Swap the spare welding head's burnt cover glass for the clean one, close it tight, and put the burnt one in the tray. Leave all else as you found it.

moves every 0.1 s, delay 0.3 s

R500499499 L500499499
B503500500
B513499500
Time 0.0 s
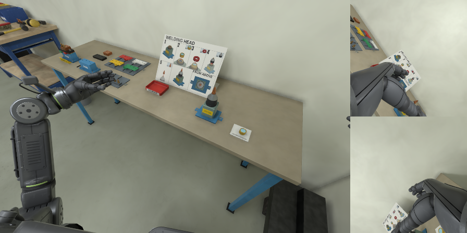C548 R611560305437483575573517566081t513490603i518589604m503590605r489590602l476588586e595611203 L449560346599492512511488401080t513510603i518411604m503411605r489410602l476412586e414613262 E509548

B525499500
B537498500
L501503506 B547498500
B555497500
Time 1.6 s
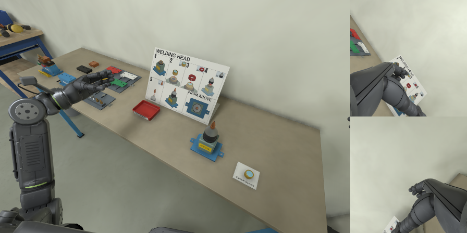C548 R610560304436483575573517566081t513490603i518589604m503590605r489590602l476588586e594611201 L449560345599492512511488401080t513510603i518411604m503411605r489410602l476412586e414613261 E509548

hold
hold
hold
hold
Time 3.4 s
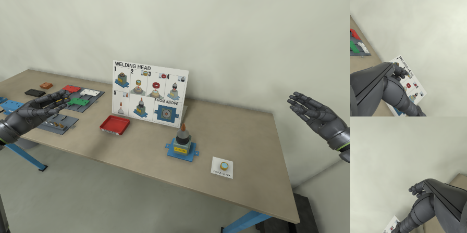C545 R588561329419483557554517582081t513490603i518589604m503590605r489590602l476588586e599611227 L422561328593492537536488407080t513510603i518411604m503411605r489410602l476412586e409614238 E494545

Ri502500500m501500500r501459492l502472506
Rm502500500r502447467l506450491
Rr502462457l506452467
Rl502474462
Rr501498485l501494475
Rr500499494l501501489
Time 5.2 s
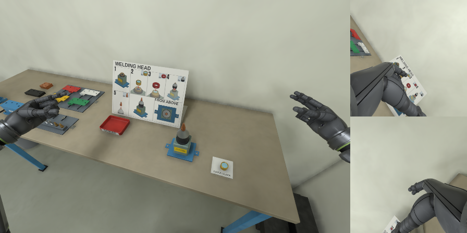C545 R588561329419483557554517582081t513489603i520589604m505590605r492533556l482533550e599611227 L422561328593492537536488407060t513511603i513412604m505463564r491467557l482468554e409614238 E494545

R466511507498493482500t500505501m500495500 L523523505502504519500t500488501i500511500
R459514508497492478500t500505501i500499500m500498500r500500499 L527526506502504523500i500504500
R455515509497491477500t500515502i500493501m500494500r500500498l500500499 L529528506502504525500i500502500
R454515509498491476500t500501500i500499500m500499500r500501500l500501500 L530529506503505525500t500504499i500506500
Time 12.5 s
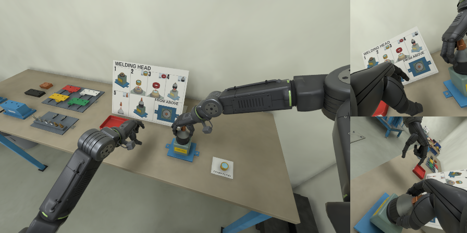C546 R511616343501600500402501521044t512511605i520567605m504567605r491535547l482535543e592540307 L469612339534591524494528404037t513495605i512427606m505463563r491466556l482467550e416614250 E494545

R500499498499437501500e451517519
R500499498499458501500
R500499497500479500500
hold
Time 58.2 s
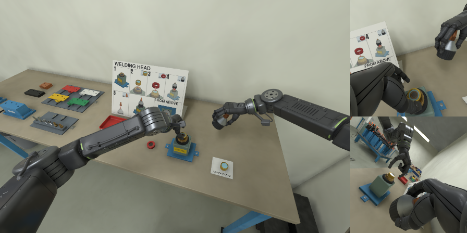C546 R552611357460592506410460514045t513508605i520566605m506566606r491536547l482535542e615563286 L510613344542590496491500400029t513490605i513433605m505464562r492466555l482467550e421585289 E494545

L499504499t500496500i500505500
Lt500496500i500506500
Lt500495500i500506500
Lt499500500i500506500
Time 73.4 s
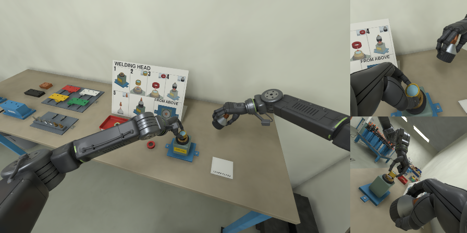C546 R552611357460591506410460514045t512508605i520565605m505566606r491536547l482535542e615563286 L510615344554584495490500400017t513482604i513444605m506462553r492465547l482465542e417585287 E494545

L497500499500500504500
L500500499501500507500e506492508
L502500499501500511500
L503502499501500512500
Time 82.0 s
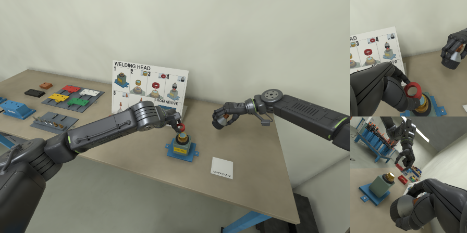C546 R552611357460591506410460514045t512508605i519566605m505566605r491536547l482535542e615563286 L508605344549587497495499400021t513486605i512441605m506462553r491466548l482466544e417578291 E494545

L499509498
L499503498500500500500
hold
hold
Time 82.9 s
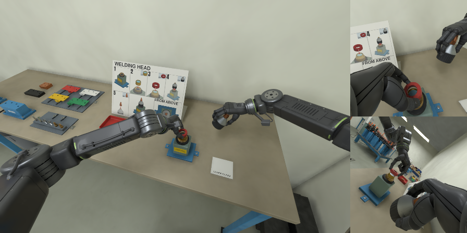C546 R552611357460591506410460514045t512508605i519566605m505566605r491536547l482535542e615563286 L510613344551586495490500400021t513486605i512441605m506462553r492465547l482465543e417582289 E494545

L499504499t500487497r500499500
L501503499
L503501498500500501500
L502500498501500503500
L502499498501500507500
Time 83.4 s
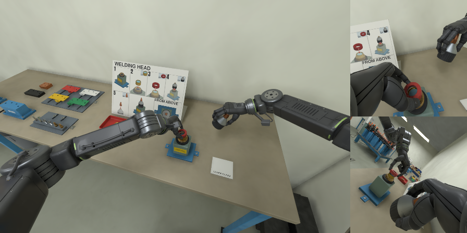C546 R552611357460591506410460514045t512508605i519566605m505566605r491536547l482535542e615563286 L509614344551586495491500400021t513485605i512441605m506462553r492465547l482465543e417583288 E494545

L501500499501500512500
L501501499501500512500
L500502499
L499502499
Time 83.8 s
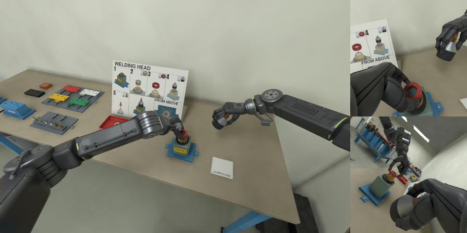C546 R552611357460591506410460514045t512508605i519566605m505566605r491536547l482535542e615563286 L510615344548587495490500400021t512485604i512441605m506462553r492464547l482465543e418583289 E494545

hold
hold
hold
hold
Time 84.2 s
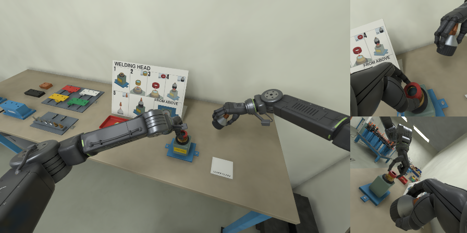C546 R552611357460591506410460514045t512508605i519566605m505566605r491536547l482535542e615563286 L510615344539592496490500400021t512485604i512441605m506462553r492464547l482465543e421581291 E494545

L499500499t500493499i501507499
L499501498t500499500i500501500
Lt500501500i500499500
Lt500501500i500498500
Lt500502500i500498500
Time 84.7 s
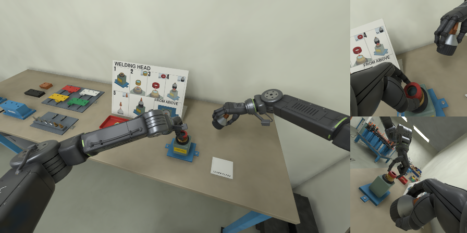C546 R552611357460591506410460514045t512508605i519566605m505566605r491536547l482535542e615563286 L510616344539592496490500400021t512486604i512441605m506462553r492464547l482465543e421581291 E494545

R498498499500499500500 L499500499t500503500i500498500
R496494498501493497500t502523497i500490499m500490498 L499498499t500508500i500490500m500501503r500501502l500501501
R493490497503486494500 L499495499t500510500i500487500m500501506r500501503l500502505
R485487495504480491500 L499487499t501506500i501490500m500502506l500501504
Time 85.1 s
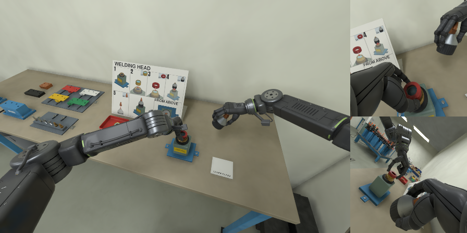C546 R552611357460591506410460514045t512508605i519566605m505566605r491536547l482535542e615563286 L510616344539592496490500400024t512487604i512438605m506462553r492464547l482465543e421581291 E494545

R477486492504477490500 L498479499501500500500m500500505r500501505
R467487489504477490500 L492474497504499501500m500500504l500500501
R458487485504476490500 L482475495508499502500r500501504l500500501e484488498
R447487481504477490500e473489527 L465484492510499502500m500500502l500500501e468491487
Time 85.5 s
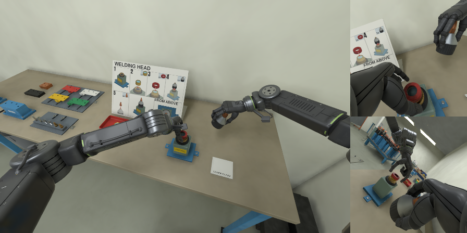C546 R550609356464593504407464502045t512509605i520566605m505567606r491536547l482535542e612562289 L510615344539592496490500400038t512496604i512426606m506464558r492465550l482467546e421581291 E494545

R440486478504477490500e468487529 L449494490511499502500r500500502l500500501e455495475
R437487477504477490500e464487530 L437502489510499501500l501501503e447497465
R439489478504477490500e459489530 L433506489508499501500l501501502
R446491480504477490500e457490528 L434508489507499501500
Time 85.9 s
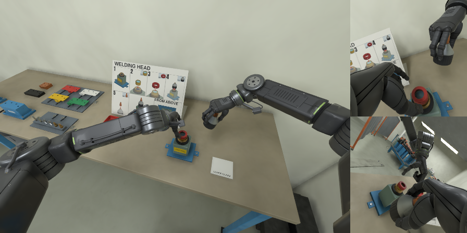C546 R539606352474597500406475475045t512509605i520566605m505567606r491536547l482535542e605559296 L506607343537593503491506401039t513496604i513425605m506464562r492466554l481466548e416577291 E494545

R455494483504476490500e455486526 L437508489507498502500
R468497487504476490500e458479522 L445508490509498502500
R478500491504477491500e459477519 L456506491510498502500
R488508494503482493500e469480512 L472504494508499501500
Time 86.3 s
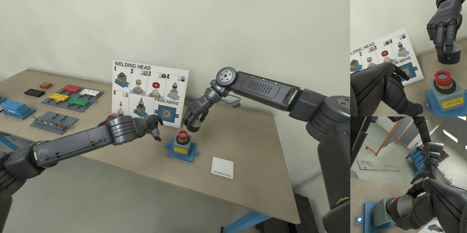C546 R520602346486599499414487451045t512509605i520566605m505567606r491536547l482535542e594555305 L486608340536592513493517402039t513496604i513425605m506464562r492466556l482467550e399576278 E494545

R495515497502488495500e476489509 L486502496
R499514498e486495505
R501508500501497499500
R501502499
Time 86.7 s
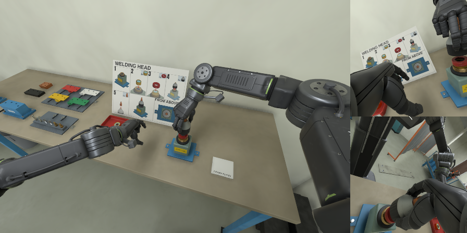C546 R511603342496600500428498430045t512509605i520566605m505567606r491536547l482535542e582548312 L470611338534591523494526404039t513496604i513425605m506464562r492466556l482467550e389575265 E494545

hold
hold
hold
hold
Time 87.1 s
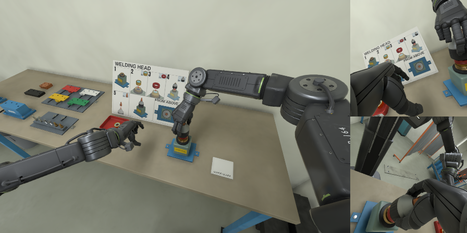C546 R511607342499600501433500426045t512509605i520566605m505567606r491536547l482535542e579547312 L468611338534591524494528404039t513496604i513425605m506464562r492466556l482467550e388575264 E494545

R501499499t503522496m500489497
R502500500 L502499499
R503500500
hold
hold
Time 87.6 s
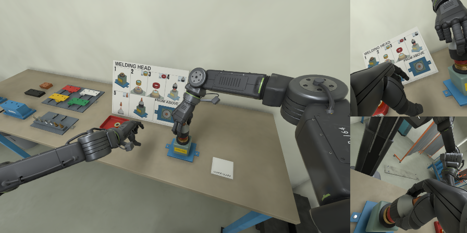C546 R511607342499600501433500426045t513509605i520566605m505567606r491536547l482535542e579547313 L469611338534591524494528404039t513496604i513425605m506464562r492466556l482467550e388575264 E494545

hold
hold
R500500500499500499500
R500502500t500522497i499489498
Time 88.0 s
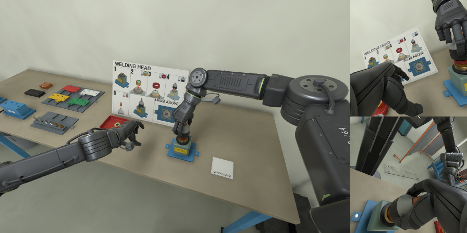C546 R511607343499600501433500426045t514509605i520566606m506567606r491536547l482535542e579548313 L469611338534591524494528404039t513496604i513425605m506464562r492466556l482467550e388575264 E494545

R500504499
R500507499
R501508498
R501506498
hold
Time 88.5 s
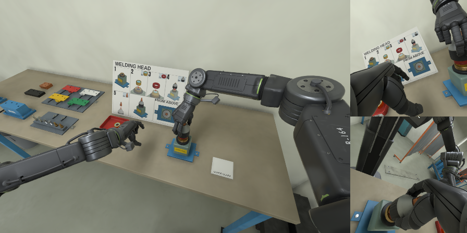C546 R511608343499600500433500426045t513508605i520566605m506566605r491536547l482535542e578548313 L469611338534591524494528404039t513496604i513425605m506464562r492466556l482467550e388575264 E494545

R500500499
hold
R500499499
hold
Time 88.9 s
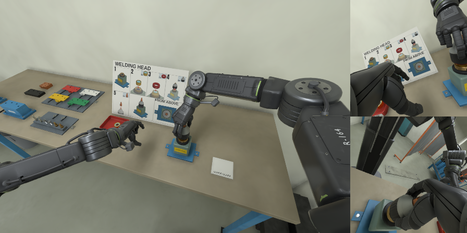C546 R511610343500600500433500426045t513508605i520566605m506566605r491536547l482535542e578550313 L469611338534591524494528404039t513496604i513425605m506464562r492466556l482467550e388575264 E494545

R501501499
R501505498
R501509498
R501510498
R501509499
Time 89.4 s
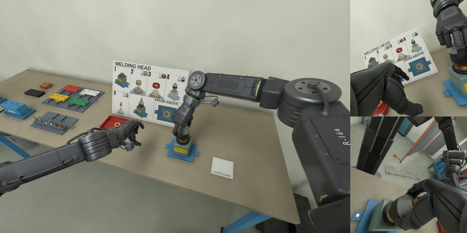C546 R511610343500600500433500426045t513508605i520566605m506566605r491536547l482535542e578550313 L469611338534591524494528404039t513496604i513425605m506464562r492466556l482467550e388575264 E494545

R500508499
R500506499
R500505499
hold
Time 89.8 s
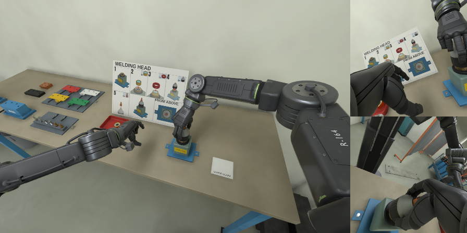C546 R511614343499600500433500426045t513508605i520566605m506566605r491536547l482535542e578551313 L469611338534591524494528404039t513496604i513425605m506464562r492466556l482467550e388575264 E494545

R501501499
R501500499500504500500
R501500500500509500500
R500500500500514500500e508496498
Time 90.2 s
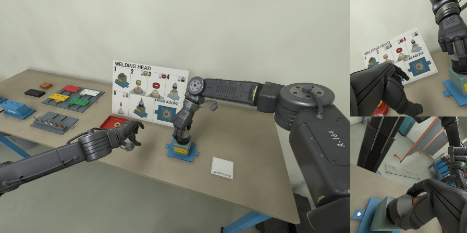C546 R511616343499600500433500426045t513509605i520566605m506567605r491536547l482535542e577553313 L469611338534591524494528404039t513496604i513425605m506464562r492466556l482467550e388575264 E494545

R500500501500517500500
R500500501500528500500
R501500501500544499500e530489489
R501500501500560500500
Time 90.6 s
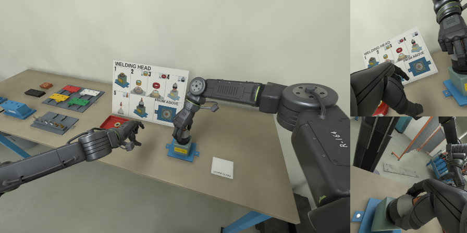C546 R511616343500600500427500431045t513509605i520566605m506567605r491536547l482535542e579552313 L469611338534591524494528404039t513496604i513425605m506464562r492466556l482467550e388575264 E494545

R501500501500569500500e528463485 L501500500
R501500500500563502500
R501500500500548502500
R501500499500533502500
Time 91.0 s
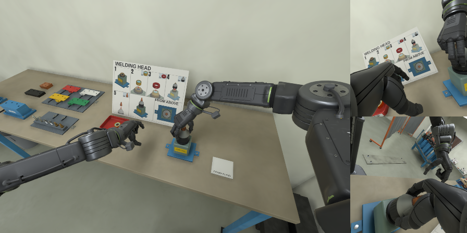C546 R511616343502600501406502467045t513509605i521567605m506567605r491536547l482535542e587549310 L469611338534591524494528404039t513496604i513425605m506464562r492466556l482467550e388575265 E494545

R501500499500524501500
R501500499500521500500
R501500499500520500500e468460500
R501500498500519500500e485483500
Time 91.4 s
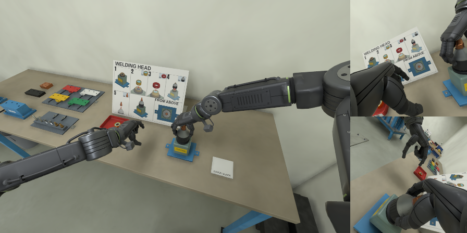C546 R511615344501600500404501526045t514509605i521566605m506567605r491536547l482535542e590535307 L469611338534591524494528404039t513496604i513425605m506464562r492466556l482467550e388575265 E494545

R500501497499525500500
R501501498499541500500e534553501
R502500500501558500500t504522496m500489498
R503499501502569500500t508521497i498489498m500488498
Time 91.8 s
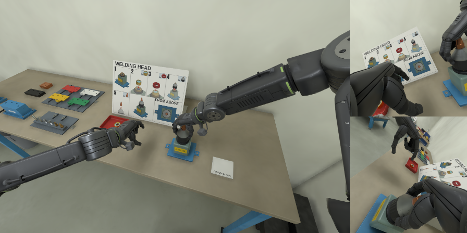C546 R511615343500600500412500548045t513509605i521566605m506567605r491536547l482535542e582522307 L469611338534591524494528404039t513496604i513425605m506464562r492466556l482467550e389575265 E494545

R502499501502574500500e474526516
R501500499502574500500e454505519
R500500498501574500500t501521497i498487498m499488498e434484519
R500500498501573499500e421470514
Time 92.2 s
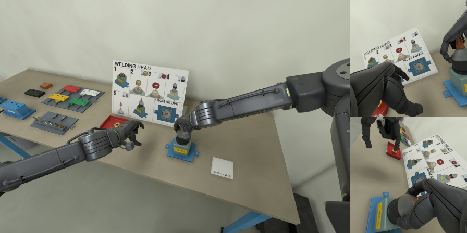C546 R511616343501600498448502586045t513510605i520567605m506568605r491536547l482535542e588537308 L469611338534591524494528404039t513496604i513425605m506464562r492466556l482467550e388575264 E494545

R501500498500573498500e415463506
R501500498500573498500e415466498
R501499497500565498500e427474493
R500499497500544499500t500521496i499488498
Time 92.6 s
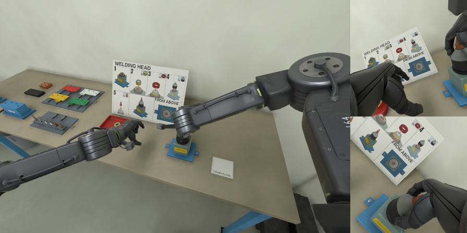C546 R511616343498600499528501596045t514510605i519567605m505567605r491536547l482535542e572535313 L469611338534591524494528404039t513496604i513425605m506464562r492466556l482467550e388575265 E494545

hold
R500500497500508500500
hold
hold
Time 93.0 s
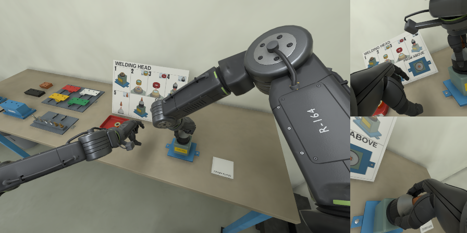C546 R512615344500600500584500554045t514509605i519567605m505567606r491536547l482535542e549525312 L469611338534591524494528404039t513496604i513425605m506464562r492466556l482467550e389575265 E494545

hold
R500499497499498500500t501518498i499490499m500490498
R500500497499496500500t500507500i500496500m500496500
R500500497499495500500t500499500i500501500m500501500
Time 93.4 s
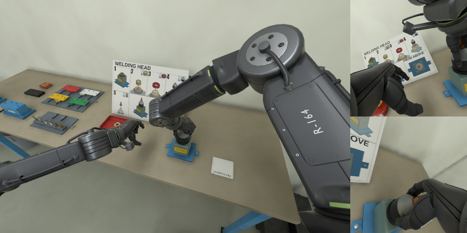C546 R511616343500600501588500548045t513510604i519567605m505567606r491536547l482535542e546525312 L469611338534591524494528404039t513496604i513425605m506464562r492466556l482467550e388575264 E494545

R500500498499494500500t500499500
R500500498499492500500t499498500i500501500m500501500
R500499499500487500500t499498500i500501500m500502500
R501499499500469501500t499496500i500503500m500504500
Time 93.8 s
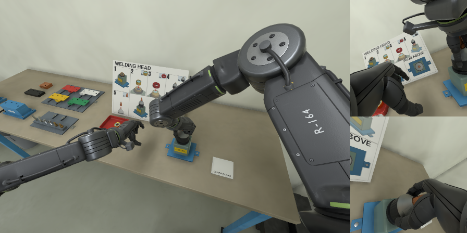C546 R511616343500600500586500551048t514508605i520569605m505569606r491536547l482535542e547525312 L469611338534591524494528404039t513496604i513425605m506464562r492466556l482467550e388575264 E494545

R501499499500450501500i500505500m500505499r500500501l500499501e537498501
R502499498500435500500r500498505l500498504e554500500
R501500497500428500500i500502500m500501500r500499504e569513500
R501500497500426501500r500499506l501499505e579526496
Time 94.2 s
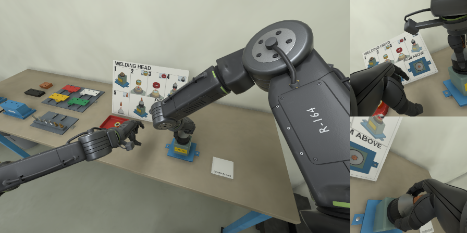C546 R511616343500600500573500568054t513506605i520571605m505572606r491536547l482535542e549524312 L469611338534591524494528404039t513496604i513425605m506464562r492466556l482467550e389575264 E494545

R501499498500426501500m500499500e587537490
R502499499500426501500r500499504l501500503e579539485
R503499500501428501500t500501500r500500502e561529483
R503499500501438502500
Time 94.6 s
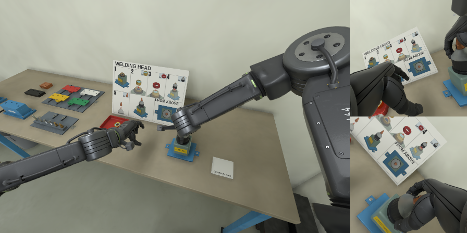C546 R511616343501600499503501600058t513504605i520575605m505574606r491534552l482533547e568526312 L469611338534591524494528404039t513496604i513425605m506464562r492466556l482467550e388575265 E494545

R501498500501450502500l500500501
R500498500500459502500
R500498501500464502500e490482500
R500498502501465501500
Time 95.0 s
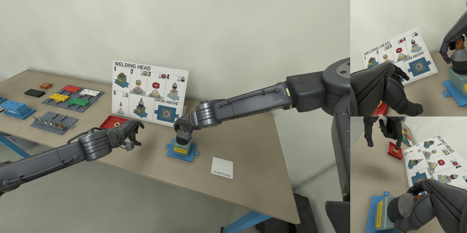C546 R511616343502600499433502574057t513504605i520575605m505574605r491534555l482533549e588535307 L469611338534591524494528404039t513496604i513425605m506464562r492466556l482467550e388575264 E494545

R500498502501463501500
R501499500501460501500
R502499498500455501500e509551503
R501499498499445502500
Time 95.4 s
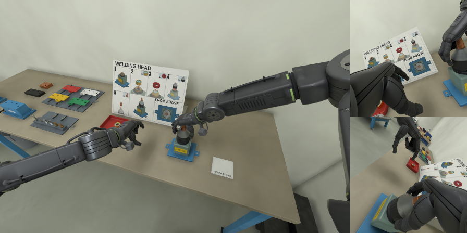C546 R512616343502600500408502540057t513505605i520575605m505574605r491534555l482533550e588530307 L469611338534591524494528404039t513496604i513425605m506464562r492466556l482467550e389575265 E494545

R500499498499435501500e474537514
R499499498499429502500
R498498498499433502500
R498498498499453501500e460510514
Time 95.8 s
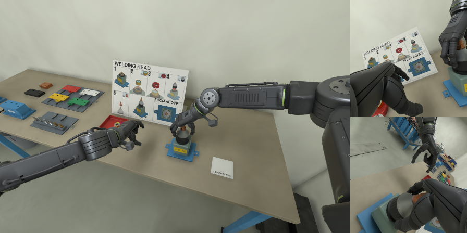C546 R511615343502600500401502489057t513505605i520575605m505574605r491534555l482533550e591545307 L469611338534591524494528404039t513496604i513425605m506464562r492466556l482467550e388575265 E494545

R499498498500475500500
hold
hold
hold
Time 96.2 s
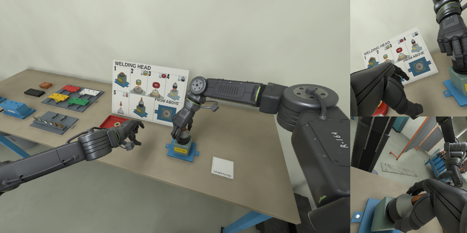C546 R511615343500600499429499429057t513505605i520575605m505574605r491534555l482533550e579553312 L469611338534591524494528404039t513496604i513425605m506464562r492466556l482467550e388575264 E494545

R501500500500501500500i500499500m500499500
R501500500500503500500t500504500i500495500m500495500
R501500499500504500500
R501500498501505500500t500504500i500495500m500495500
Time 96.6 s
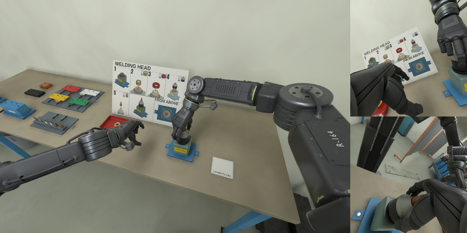C546 R511615343500600500432500426057t513505605i520575605m505574605r491534555l482533550e577553313 L469611338534591524494528404039t513496604i513425605m506464562r492466556l482467550e388575264 E494545

R501500498500505500500t500504500i500495500m500495500
R500500499500505500500t500499500i500495500m500499500
R500500499500507500500t500502500i500499500m500499500
R501499499500512500500t501509499i500497500m500496499r500500499l500500499
